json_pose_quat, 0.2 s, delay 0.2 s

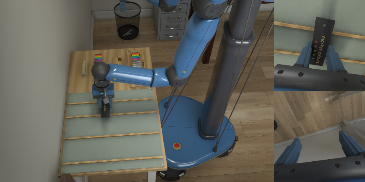R 448 -454 94, 0 0 -100, 0 100 0, 94. L 470 256 30, 0 1 -100, 99 12 0, 38. Base. Camera 260 1079 1121, 5 -64 -77, -100 -6 -1
{"right": {"position": [0.448, -0.454, 0.094], "rotation": [0.000, 0.000, -1.000, 0.000], "gripper": 0.094}, "left": {"position": [0.470, 0.256, 0.030], "rotation": [0.004, -0.664, -0.747, -0.003], "gripper": 0.038}, "base": [0.000, 0.000, 0.000]}

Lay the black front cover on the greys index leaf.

{"right": {"position": [0.448, -0.455, 0.094]}, "left": {"position": [0.436, 0.197, 0.069], "gripper": 0.034}}
